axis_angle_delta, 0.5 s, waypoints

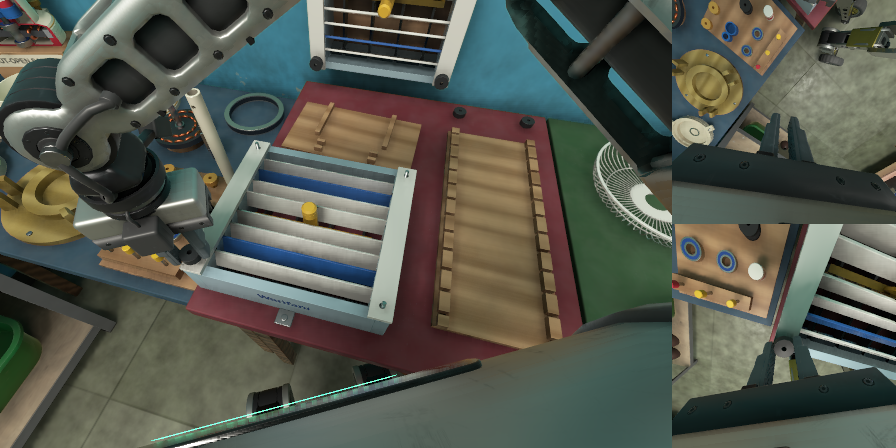R 327 130 93, 0 0 -100, 5 -100 0, 26. L 340 349 277, 0 0 -100, -100 0 0, 13. Base. Head -13 57. Camera 107 -16 442, 52 -12 -84, -23 -97 0

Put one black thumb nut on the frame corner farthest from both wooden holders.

right position: 0.0 0.0 -0.3; rotation: 0.00 0.00 -1.00 62.4; gripper: 0.0
left position: 0.0 0.0 0.0
base: 0.0 0.0 0.0
